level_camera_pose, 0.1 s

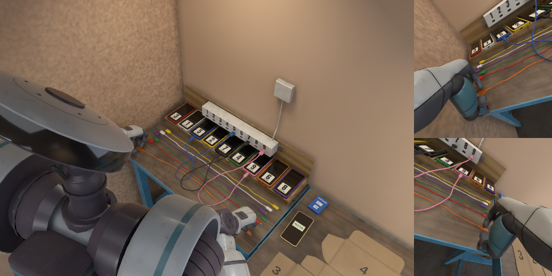R 113 1148 620, 5 100 2, 81 -5 59, 5, tips 24 40 133, 27 76 135, 8 55 93. L -322 1146 1023, 3 100 5, -53 5 -85, 9, tips 24 -37 133, 26 -79 135, 9 -54 93. Base. Camera 1177, -1 72 69, 100 1 0
R528787405505600502581495559005t500500500i500500500m500500500 L419786506503600505447505415009t500500500i500500500m500500500 B500500500

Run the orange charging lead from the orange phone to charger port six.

R532790407504600502580495559005i500501500m500500501 L421789508503600505455505411009i500499500
